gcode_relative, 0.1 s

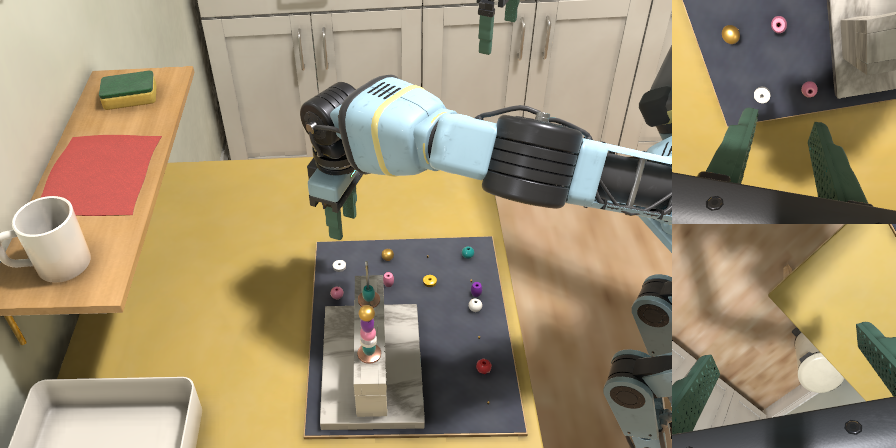R 498 -4 297, 0 0 -100, 0 100 0, 110. L 587 409 154, 1 -1 -100, -8 100 -1, 42. Camera 110 1140 974, 41 -60 -69, -86 -50 -7

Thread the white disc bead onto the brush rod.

T2 G91 G1 X7.3 Y-7.0 Z-18.0
